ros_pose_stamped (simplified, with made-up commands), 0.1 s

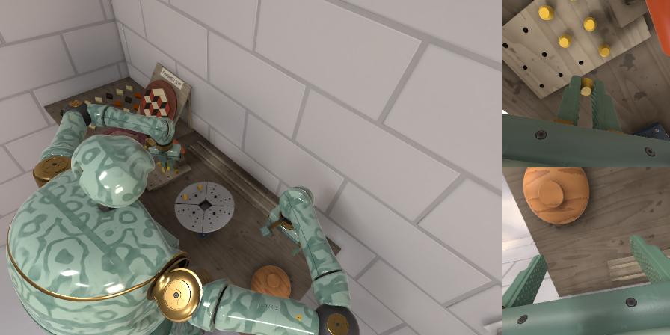R 409 -320 192, 0 0 -100, 13 99 0, 99. L 441 237 88, 0 0 -100, 52 -85 0, 14. Base. Camera -29 -420 992, 58 33 -75, 59 -80 10
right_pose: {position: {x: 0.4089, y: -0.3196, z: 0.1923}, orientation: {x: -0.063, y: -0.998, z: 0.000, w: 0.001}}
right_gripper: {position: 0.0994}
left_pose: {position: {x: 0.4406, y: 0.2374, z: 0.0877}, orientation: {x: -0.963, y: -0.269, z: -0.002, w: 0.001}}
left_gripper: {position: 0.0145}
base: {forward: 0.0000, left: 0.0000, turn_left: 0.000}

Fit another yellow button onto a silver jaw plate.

right_pose: {position: {x: 0.4091, y: -0.3198, z: 0.1922}, orientation: {x: -0.063, y: -0.998, z: 0.000, w: 0.001}}
left_pose: {position: {x: 0.4442, y: 0.2030, z: 0.1299}, orientation: {x: -0.963, y: -0.269, z: -0.001, w: 0.002}}
left_gripper: {position: 0.0000}
